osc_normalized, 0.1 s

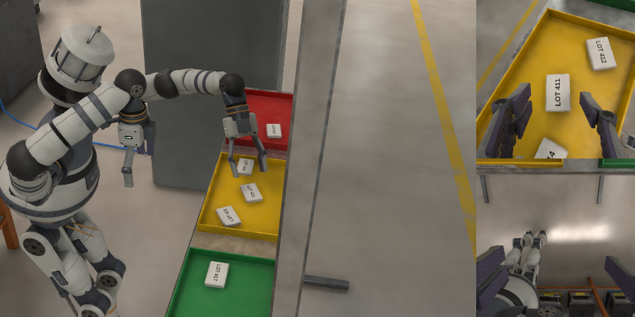R 324 -245 1162, 0 0 -100, 0 -100 0, 120. L 572 -71 1075, 31 -48 -82, -90 -44 -8, 65. Camera 706 -1255 1972, -11 80 -59, 99 16 4

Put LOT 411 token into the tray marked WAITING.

[0.000, 0.000, 0.000, 0.000, 0.000, 0.000, -1.00, 0.011, -0.018, -0.039, 0.000, 0.000, 0.000, -0.09]
